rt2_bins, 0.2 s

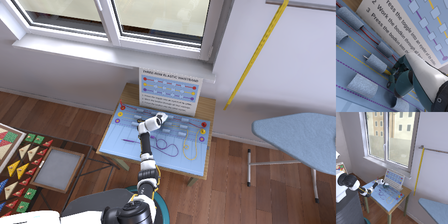R 562 -355 -3, -7 -13 -99, 90 -44 0, 0, tips 18 37 106, 19 52 107, 6 43 74, -9 40 66, -21 39 59. Base. Camera 34 -292 1118, 47 -10 -88, -22 -98 -1

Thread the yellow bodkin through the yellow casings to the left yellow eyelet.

0 134 139 129 130 126 128 255 128 128 128 128 128 128 128 128 127 128 128 128 129 128 128 128 128 128
